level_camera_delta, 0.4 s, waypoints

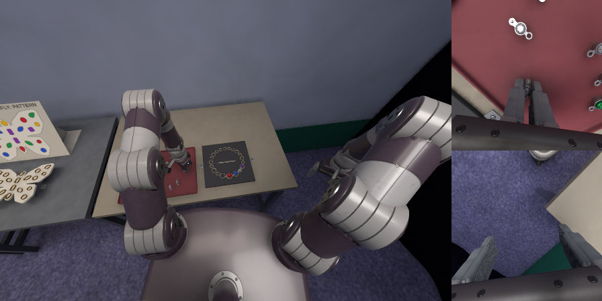R 417 657 284, 0 100 0, -87 0 49, 94. L -216 774 397, 0 100 -1, -77 0 64, 13. Base. Camera 794, 0 83 55, 100 0 0

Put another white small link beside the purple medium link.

R500501500500499500500 L505480500500500500498 B500500500
